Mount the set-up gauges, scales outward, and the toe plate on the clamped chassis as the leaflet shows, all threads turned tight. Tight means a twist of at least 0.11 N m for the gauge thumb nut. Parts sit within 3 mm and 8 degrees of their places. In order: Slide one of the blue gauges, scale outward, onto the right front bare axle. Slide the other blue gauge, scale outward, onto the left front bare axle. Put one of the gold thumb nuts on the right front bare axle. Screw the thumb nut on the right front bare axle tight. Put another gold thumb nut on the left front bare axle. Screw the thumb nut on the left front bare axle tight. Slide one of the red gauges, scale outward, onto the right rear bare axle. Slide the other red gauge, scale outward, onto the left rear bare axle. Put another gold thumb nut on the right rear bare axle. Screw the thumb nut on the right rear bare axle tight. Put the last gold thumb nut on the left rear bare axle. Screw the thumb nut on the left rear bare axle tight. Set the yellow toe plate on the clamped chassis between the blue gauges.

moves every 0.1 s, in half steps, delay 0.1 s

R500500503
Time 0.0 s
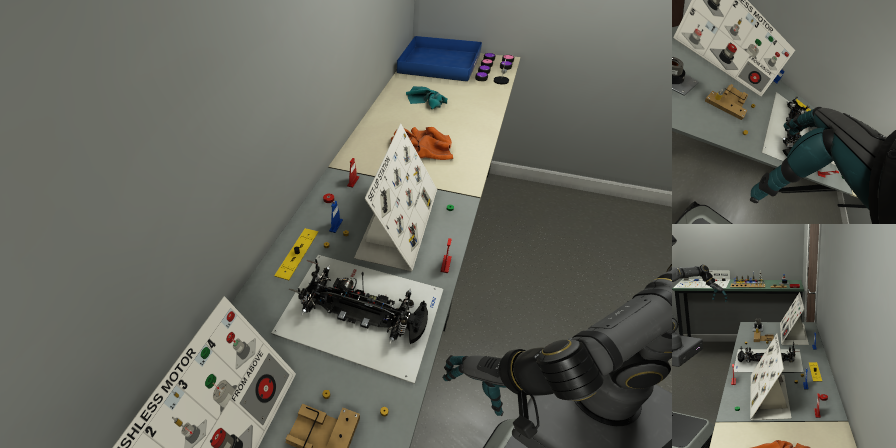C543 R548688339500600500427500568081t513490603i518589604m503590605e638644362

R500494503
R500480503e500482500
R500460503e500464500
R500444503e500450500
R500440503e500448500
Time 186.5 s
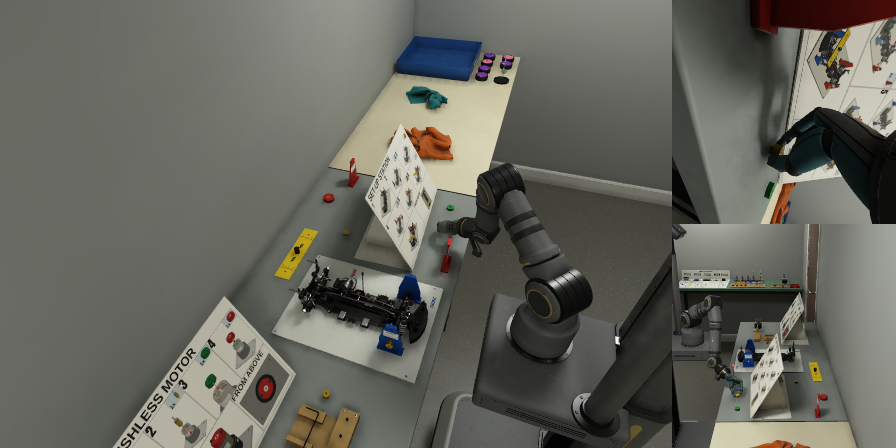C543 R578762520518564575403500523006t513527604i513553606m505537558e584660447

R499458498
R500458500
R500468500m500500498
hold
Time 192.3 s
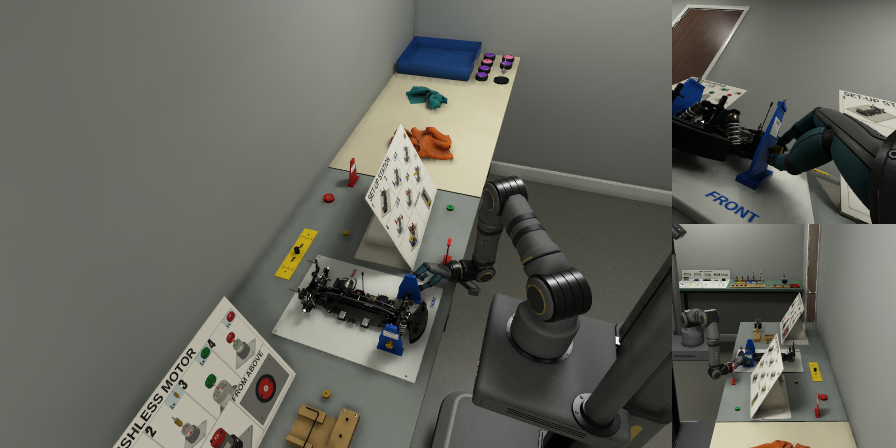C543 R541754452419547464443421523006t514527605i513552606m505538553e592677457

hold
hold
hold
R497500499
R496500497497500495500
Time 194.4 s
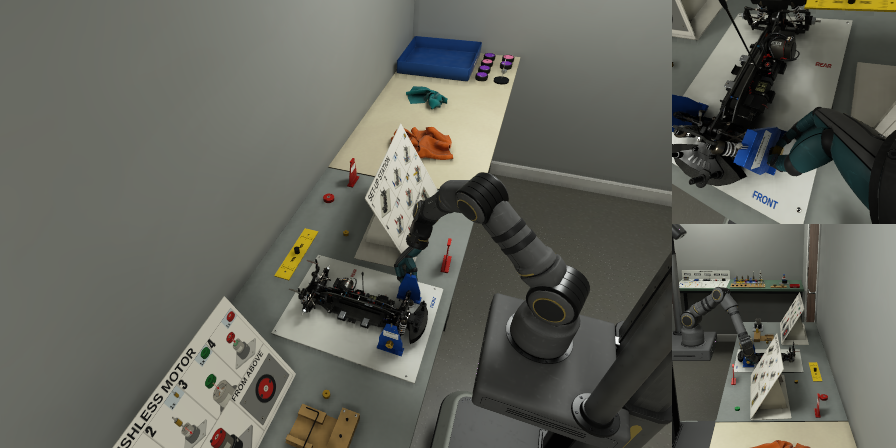C543 R538754452522559422430565529006t513526605i513551605m505538553e568655430

R496506500480500452500
R497504499484500466500
R499504498489500476500
hold
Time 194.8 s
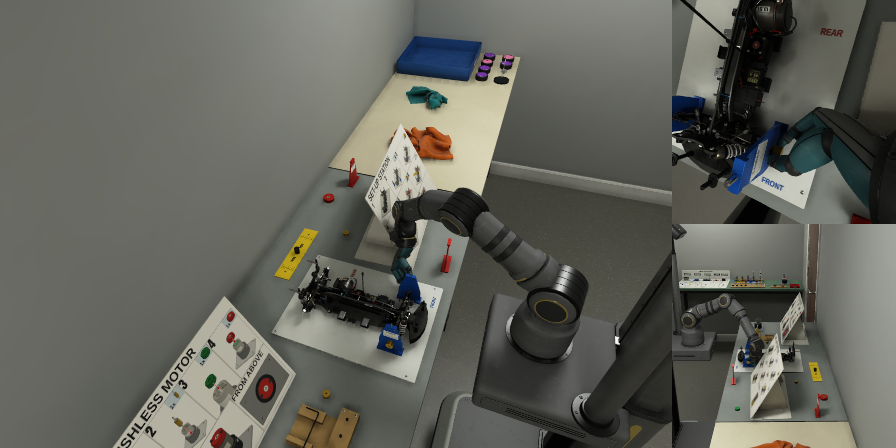C543 R538754453536541416451585520006t513526605i513551605m505538553e560665431

hold
hold
R502500499e494504496
R503500501e490506493
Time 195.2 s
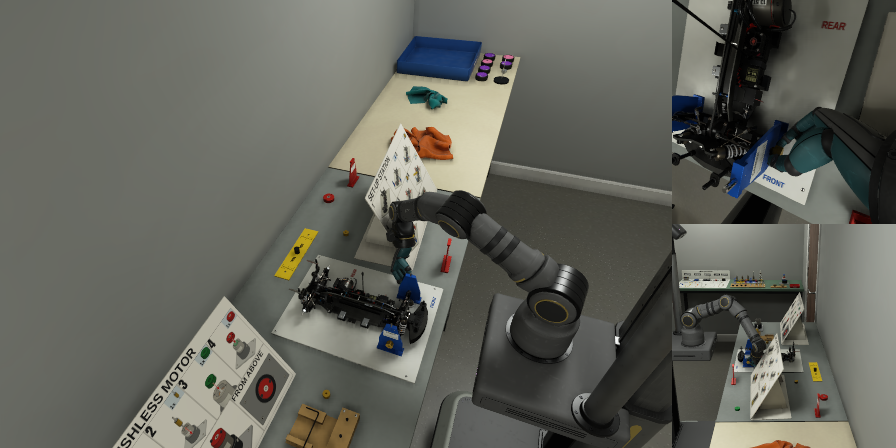C543 R538755453538539416454587519006t513526605i513551605m505538553e559667431

R503500505e490508493
Re494508496
R503500505
hold
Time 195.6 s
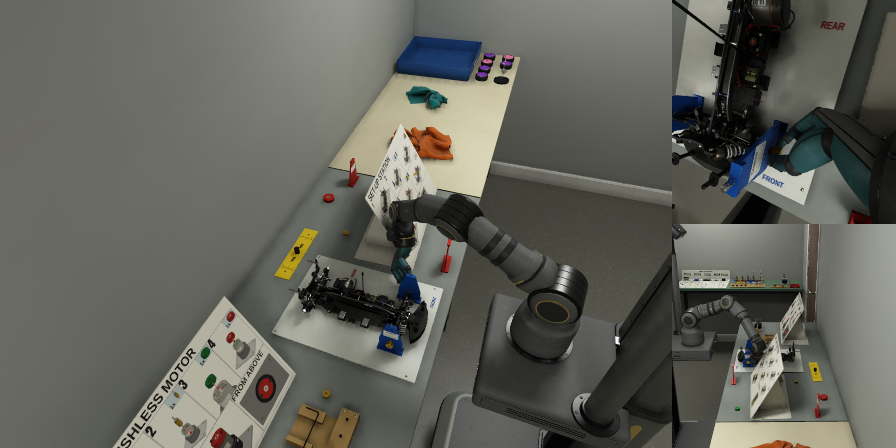C543 R538755453538539416454587519006t513526605i513551605m505538553e557669430

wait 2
Rt500507498i501494498
Rt499500500i500499500
Rt500499500i500501500
Rt500499500i500502500
Rt500498500i500502500
Rt500498500i500503500
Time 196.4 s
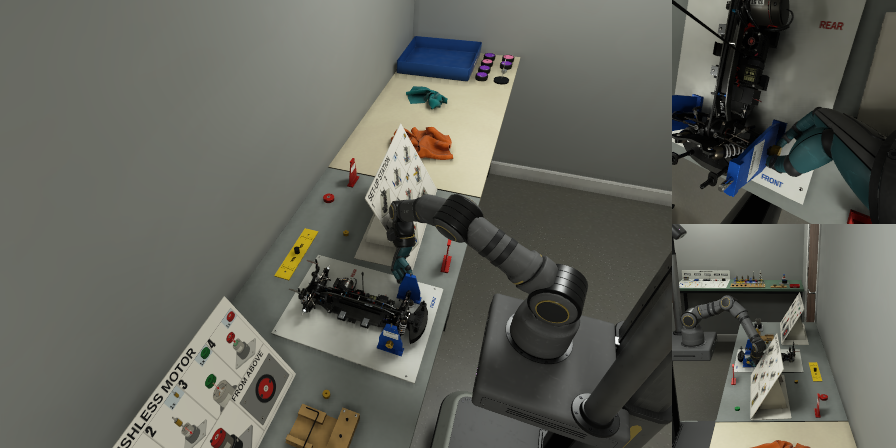C543 R538755453538539416454587519009t514524605i513553605m505538553e557669430

Rt500495500i500505500m500498503
Rm500499503
Rt499497500m500498506
Ri499502500m500499506
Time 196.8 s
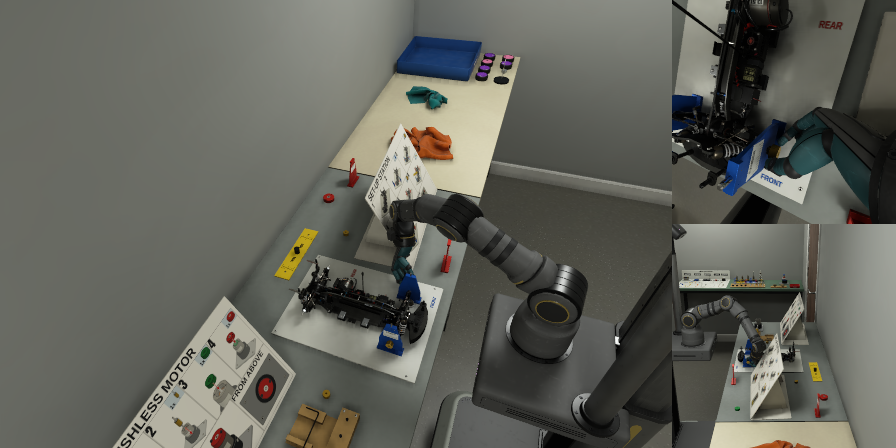C543 R538755453538539416454587519016t513519605i513558605m505537555e557669430

Ri500501500m500500505
Rm500501503
R503498496504502509500
R507498492510502526500m500500502
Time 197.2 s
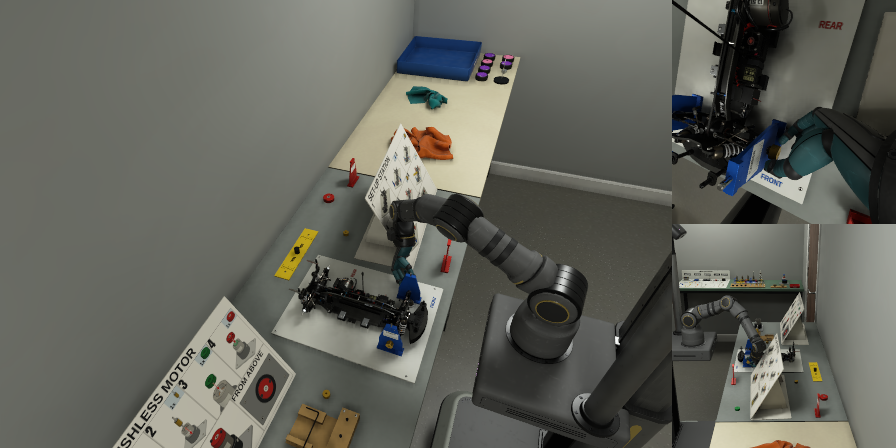C543 R538755453538539416454587519017t513519605i513560605m505536561e557669430

R509494491519502551500m500500501
R511492495529500572500
R511490499539500592500
R513492500546500609500
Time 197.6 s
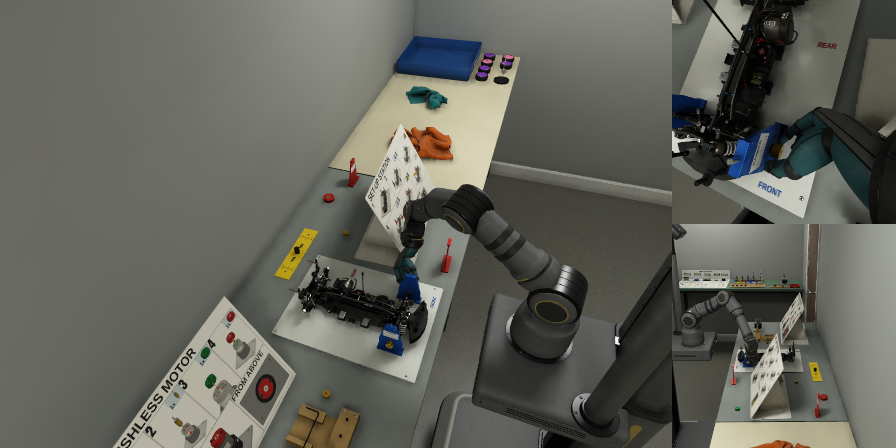C543 R539755452524555420433569527017t513519605i513560605m505536562e563659429

R515494500549500619500
R516496497553500623500
R515500495551502620500t500507500i500495500
R514504496550504611500
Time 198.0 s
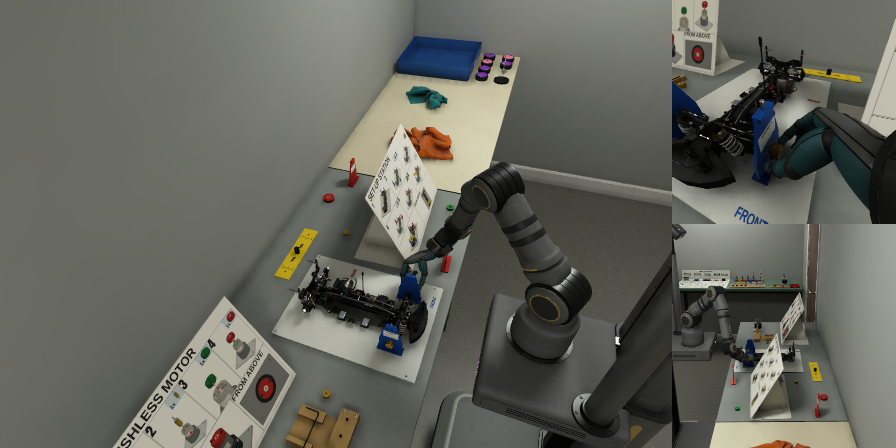C543 R540754452477576439407501537017t513519605i513560605m505536562e578652436

R512506497542502595500t500506500i500495500
R509506496534502577500t500504500i500495500
R505504496518500543500t500505498i500495498
R499500498499500503500t501513496i502487496m500500498
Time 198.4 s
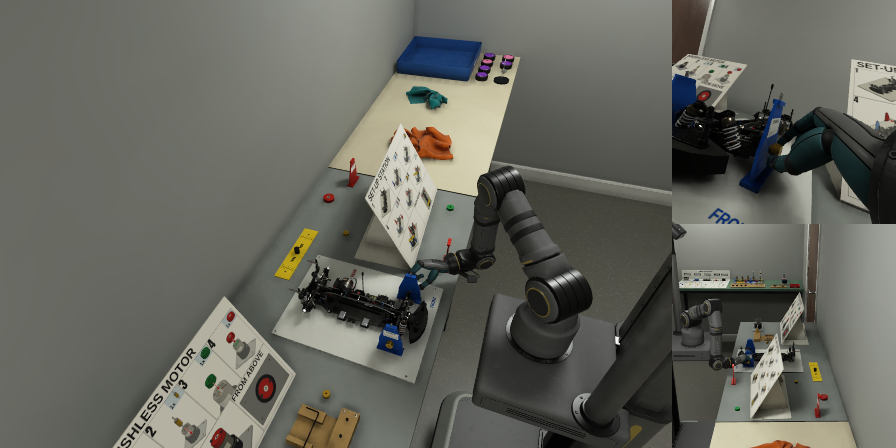C543 R540754452432561459427439530008t513526605i513555606m505536562e586667451

R495496503481498460500t502519492i503480492m500500497
R490492507470498430500t502519492i504479492
R486494509461498406500t501514495i502485495m500500497
R484496508455500389500t500511497i500487496
